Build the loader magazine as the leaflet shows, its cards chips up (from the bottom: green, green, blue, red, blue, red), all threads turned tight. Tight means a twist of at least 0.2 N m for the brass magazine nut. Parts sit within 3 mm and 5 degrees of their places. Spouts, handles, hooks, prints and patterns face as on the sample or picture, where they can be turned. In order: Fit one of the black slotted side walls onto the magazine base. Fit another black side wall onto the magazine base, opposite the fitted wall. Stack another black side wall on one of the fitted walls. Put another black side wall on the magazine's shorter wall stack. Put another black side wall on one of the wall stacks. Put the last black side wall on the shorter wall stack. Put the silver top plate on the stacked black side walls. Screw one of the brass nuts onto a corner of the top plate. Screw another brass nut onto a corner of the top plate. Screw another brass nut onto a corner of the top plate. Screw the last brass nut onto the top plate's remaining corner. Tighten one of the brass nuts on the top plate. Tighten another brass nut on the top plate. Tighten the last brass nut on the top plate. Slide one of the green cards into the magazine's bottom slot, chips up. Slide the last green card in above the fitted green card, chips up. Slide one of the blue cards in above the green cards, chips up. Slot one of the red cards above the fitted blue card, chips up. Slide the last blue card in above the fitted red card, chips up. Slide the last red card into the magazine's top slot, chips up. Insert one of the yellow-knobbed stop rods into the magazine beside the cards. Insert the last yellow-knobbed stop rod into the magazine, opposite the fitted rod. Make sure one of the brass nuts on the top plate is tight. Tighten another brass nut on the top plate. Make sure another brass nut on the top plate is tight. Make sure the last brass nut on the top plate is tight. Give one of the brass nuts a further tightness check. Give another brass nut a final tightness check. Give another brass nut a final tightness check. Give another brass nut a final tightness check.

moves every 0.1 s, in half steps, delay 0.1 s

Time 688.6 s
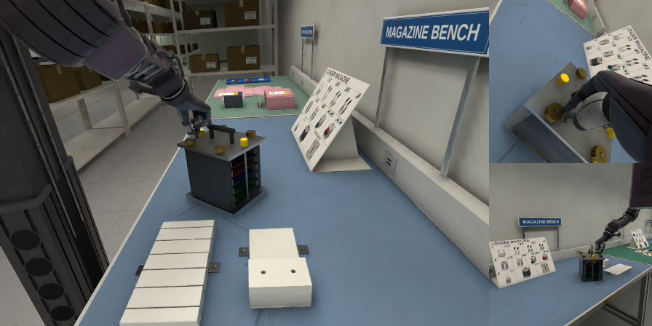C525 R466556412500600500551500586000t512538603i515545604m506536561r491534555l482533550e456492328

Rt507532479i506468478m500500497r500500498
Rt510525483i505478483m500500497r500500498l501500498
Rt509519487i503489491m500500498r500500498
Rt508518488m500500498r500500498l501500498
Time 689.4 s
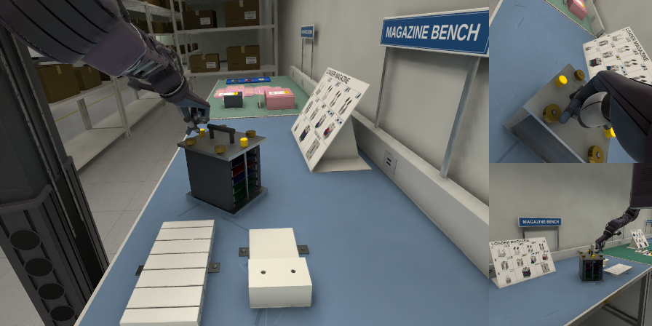C525 R466555412500600500551500586000t509549597i517529598m505540558r492533550l482533545e456492328

Ri498515508
Rl500500504
Rr500501502
Rt504492503i500508503
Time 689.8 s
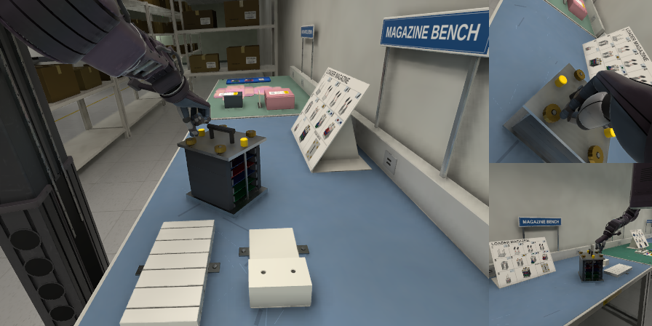C525 R466555412500600500551500586000t507542601i516536603m505536562r492533555l482533550e456492328

R496500505t503482503i499516503
R486500507t503474503i500523503
R478500510t503477502i499525502
Rt502487500i499515500
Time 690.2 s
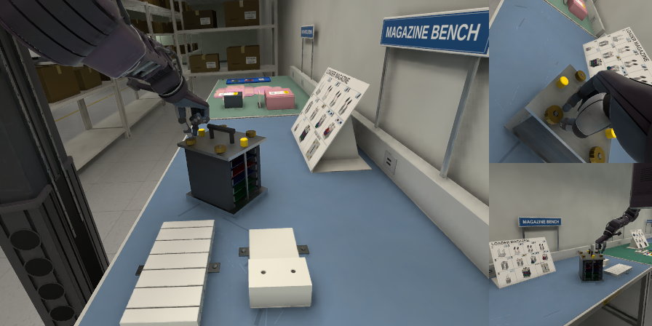C525 R464555413500600500551500586014t510520604i515557606m505536562r492534556l482533550e455493328

Ri499506500
Rt501499500i499501500
hold
Rt501501500
R499506502i499500499
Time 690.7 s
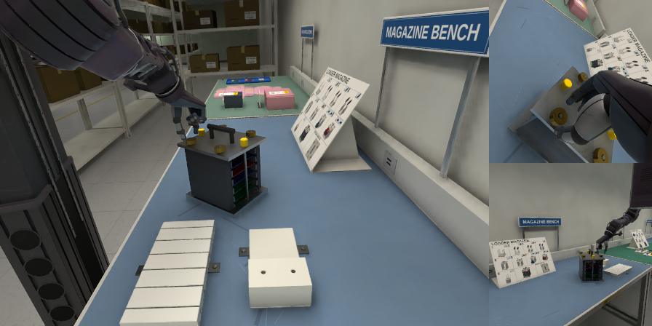C525 R464555413500600500551500586021t511516604i514563606m505536562r492534556l482533550e455494328

R499514502i499499499
R497520503t501501501
R499520504
R500514503
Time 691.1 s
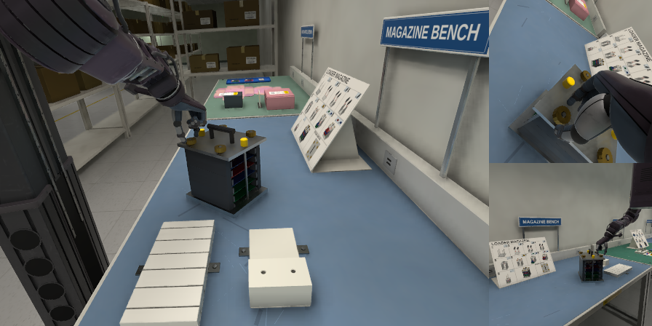C525 R463559413500600500551500586020t512516605i513562605m505536562r492534556l482533550e454495329

hold
R500502500
hold
hold
R499500502500480500500
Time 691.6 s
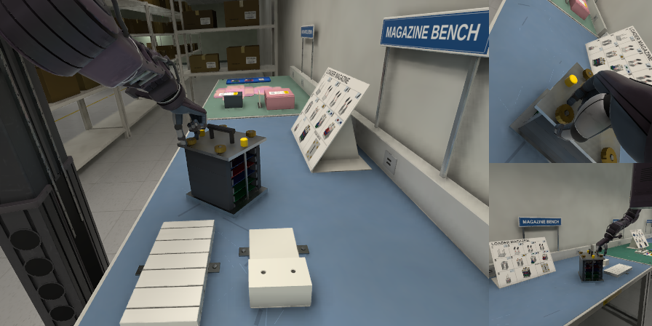C525 R463559413500600500551500586019t512517605i513562605m505536562r492534556l482533550e454495329

R500500503500462500500
R500500503498448499500
R500498503500450500500
R500498503500466500500
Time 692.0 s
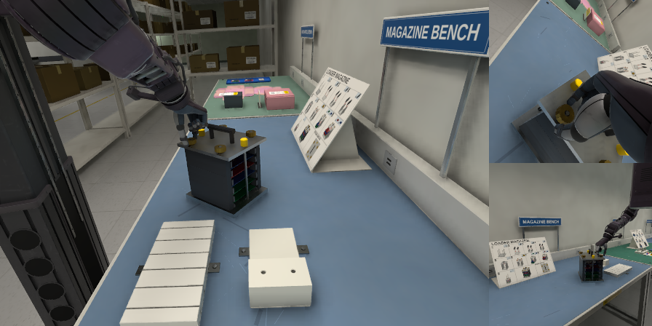C525 R463560413501600500526500597019t513517605i513562605m505536562r492534556l482533550e460490329

hold
hold
R497500500
hold
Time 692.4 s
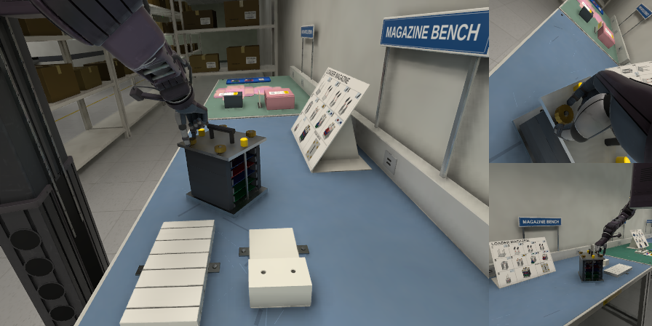C525 R464559413500600500519500598019t513517605i513562605m505536562r492534556l482533550e462488330

Rt500506500i500496500
hold
R497500503t500506500i500496500
Ri500496500
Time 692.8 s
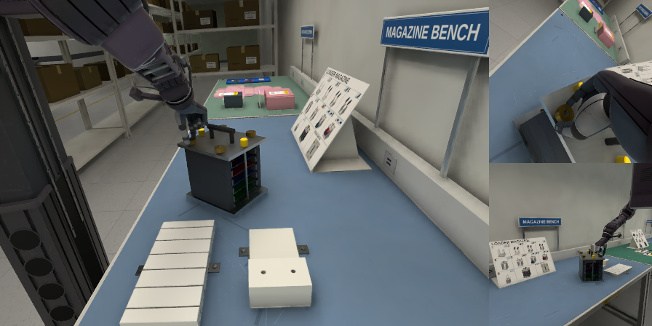C525 R463559413500600500519500598013t513521605i513559605m505536562r492534556l482533550e462488330

Rt500504499
Rt501512496i501490497m500500498r500500498l500500499
R499500502499504502500t502520493i502483494m500500497l501500498
R499500502499514502500t503521493i503481494r500500497
R500500503500522500500t503521493i503481494m500500497l501500498
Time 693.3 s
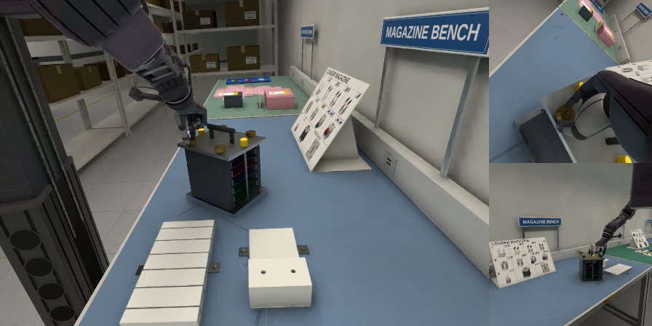C525 R463560413500600500522501597010t512523604i513557605m505536560r492534554l482533548e461489330

R499500502500526500500t502514496i501487497r500500498l500500498
R499500502500522500500t501509498i499493498m500500497r500500498l500500498
Rt502509498r500500498l500500498
R502500501t504511497i501490497m500500497r500500498
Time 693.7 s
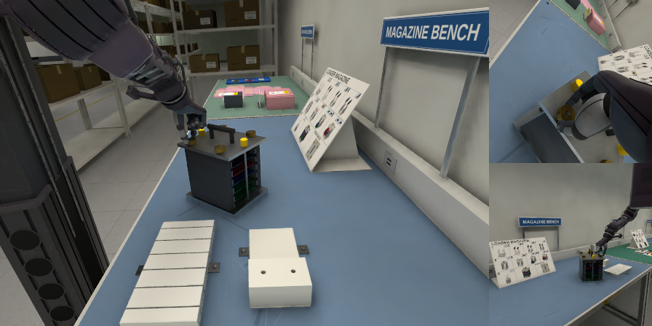C525 R463559413500600500535500594011t511523604i513558605m505537557r492534551l482533546e457492329

Rt503509498i501491498r500500498l500501498
Rt503511497i501489497m500500498r500500498
Rt503516496i502485496m500501498r500501498
Rt504525491i504477492l500501499
R499500502498502499500t504528488i504473489
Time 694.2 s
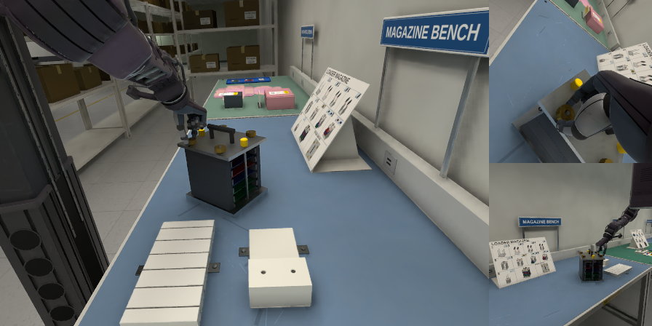C525 R463559413500600500535500594011t512524604i513557605m505537553r492534548l482534544e457492329

R499500502498506499500t504529488i502472488r500501499l500501499
R500500503500512500500t504521492i499479492m500501499
R500500503500516500500t504517495i499483495
R502500501500516500500t505521492i500480492r499501499
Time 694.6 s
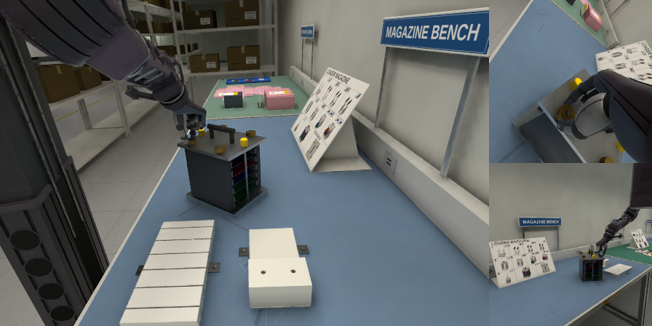C525 R463559413500600500540500592010t512524604i515556605m505538553r492535547l482535543e456493329

Rt506525490i502476490
Rt506528488i503473488
Rt507532485i504470486
Rt508535482i505467483
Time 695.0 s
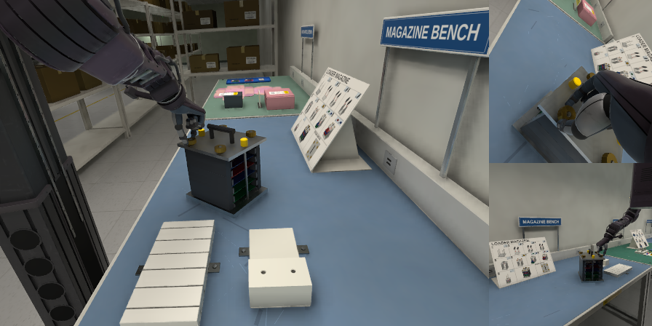C525 R463559413500600500545500590009t512525604i515556605m505538552r491536547l482535543e455494329

Rt508536481i505466482
R504500501500496500500
R504500501500484500500
R506500500498474499500
R506500500498470499500e531472503
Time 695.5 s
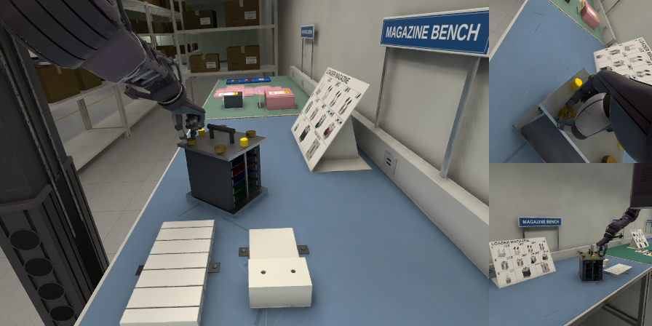C525 R462559414500600500536500593009t513525604i513556605m505538552r491536547l482535543e457493329

R506500500500476500500
hold
R504498501500496500500
hold
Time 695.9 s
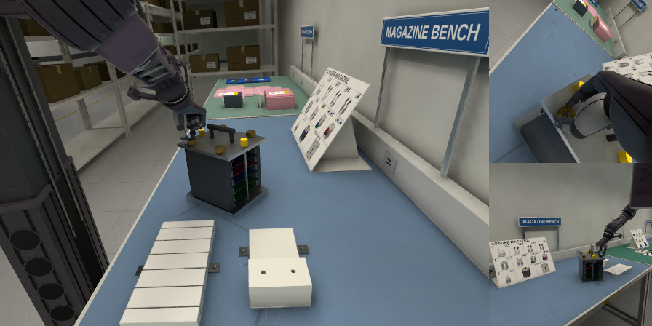C525 R463559413500600500526500597009t516525604i513556605m505538552r491536547l482535543e460490329

hold
R502500501500500500500t503535481i507466482
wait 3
Rt502530486i506470486
Rt501514496i502486496
Rt500499500i500501500
R502500501t500498500i500503500
Rt500496500i500504500
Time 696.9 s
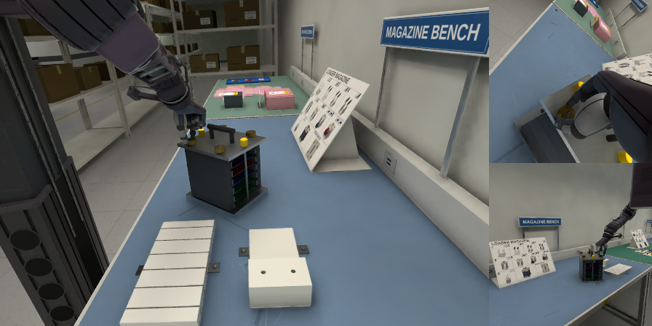C525 R463559413500600500526500597013t515523604i513559605m505538552r491536547l482535543e460490329

Rt499492500i500506500m500499504r500499503l500498502
Rt498493500i500506500m500498506l500499502
Rt498496500i500501500m500498506r501498504l501498505
Rm500499506r500499504l500500503
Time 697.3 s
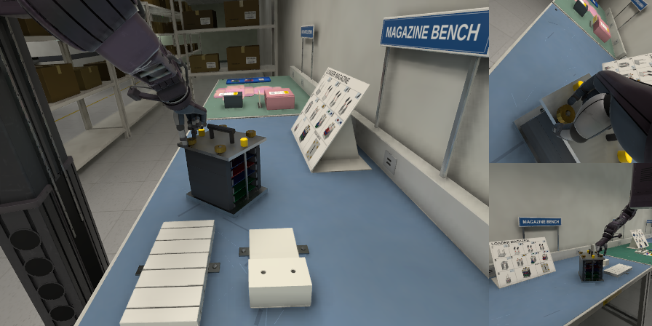C525 R463560413500600500526500597021t514516604i512564605m505536558r491534550l482534545e460490329

Rm500500504l500500502
Rr500500503l500500501
Rt500501500l500500501
Rm500500501r500500502l500500501
Rl501500501
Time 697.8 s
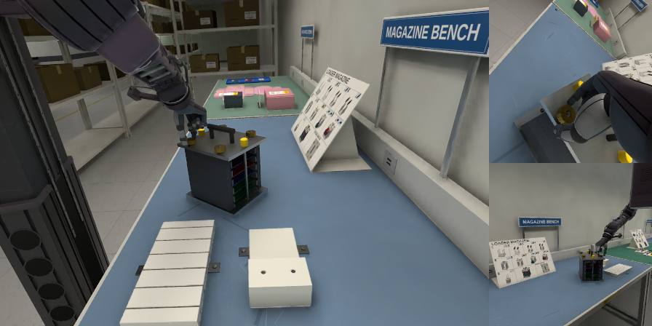C525 R463560413500600500526500597020t513516604i513563605m505536562r492534555l481534548e460490329

R500492503t499499500i500501500r500500501
R500472503
R503448503l500500501
R503422503t500499500
R500414503
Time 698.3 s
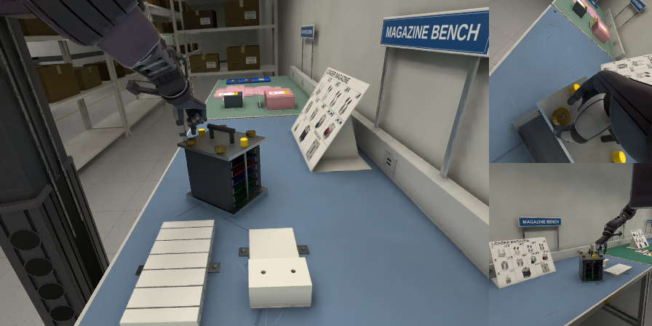C525 R463553413500600500526500597021t512516604i513564605m505536562r492534555l482533549e462486328

R499424502l500499501
R499446502
R499472502
hold
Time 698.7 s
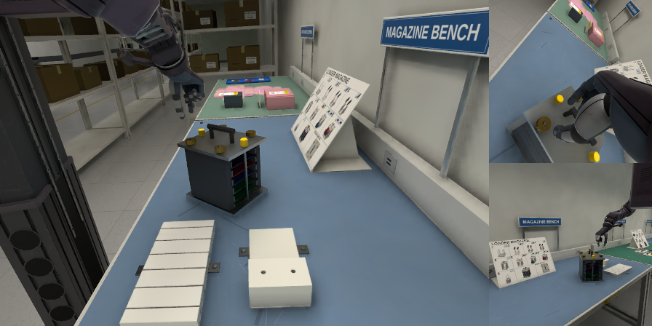C525 R463540413500600500526500597022t512515604i513564605m505536562r492534555l482533550e463481326

hold
hold
B507498500
B521495500
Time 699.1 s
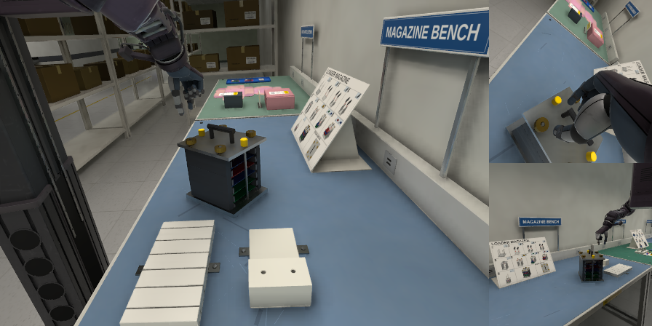C525 R464540413500600500526500597022t512515604i513564605m505536562r492534555l482532551e464481326

B537491499
B546489499
B547488499
B540490500
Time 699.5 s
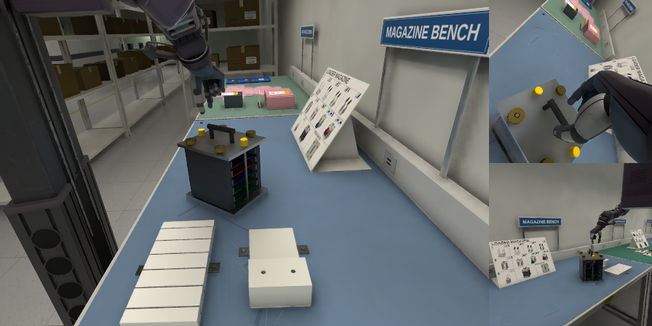C525 R482540413500600500526500597022t512515604i513564605m505536562r492534555l482532551e481481326

B525494500
hold
hold
hold
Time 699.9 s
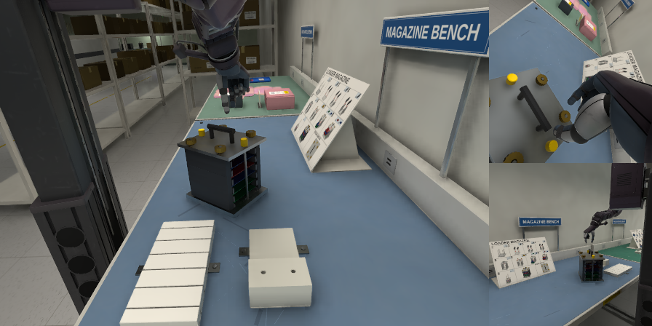C525 R488540414500600500526500597022t512515604i513564605m505536562r492534555l482532551e487481326

hold
hold
R509502502
hold
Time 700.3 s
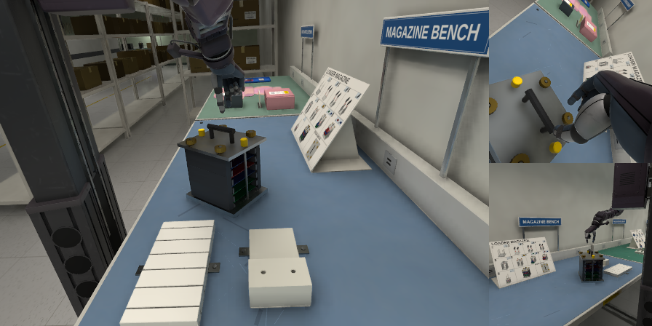C525 R488540414500600500526500597022t512515604i513564605m505536562r492534555l482532551e487481326

hold
hold
hold
hold
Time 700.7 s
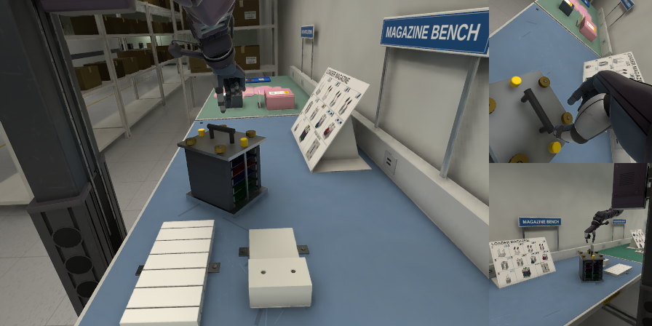C525 R488540414500600500526500597022t512515604i513564605m505536562r492534555l482532551e487481326

R492504501500486500500
R480508502500468500500
R466514503500446500500
R456516502500430500500
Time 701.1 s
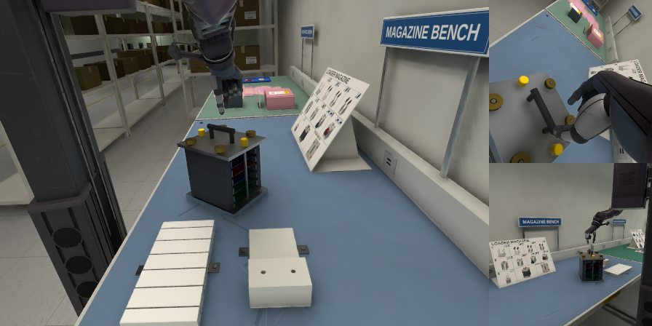C525 R485541414500600500508500600022t512515604i513564605m505536562r492534555l482532551e489479327

R448520503500416500500
R445522503500408500500
R445526503500404500500
R446530502500402500500
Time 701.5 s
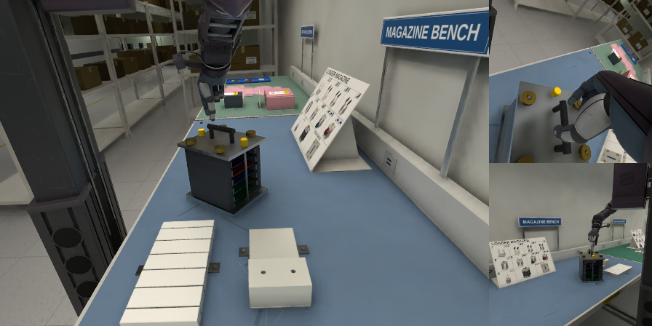C525 R475545414500600500453500588022t512515604i513564605m505536562r492534555l482532551e498475335

R446534502499402502500
R449534501499408502500e551502598
R459538502500426500500e534512584
R470542501500448500500
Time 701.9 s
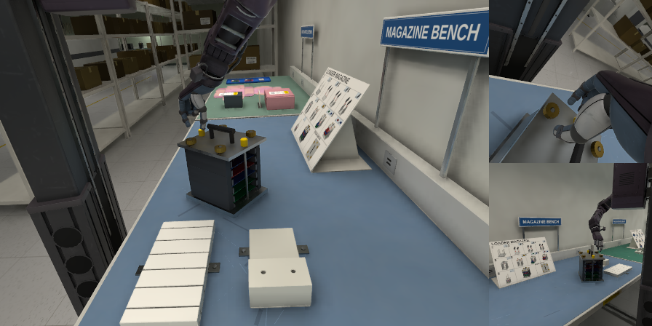C525 R466552414500600500412500547022t512515604i513564605m505536562r492534555l482532551e508475352

R484542500500472500500
R493536499
R497524500
hold
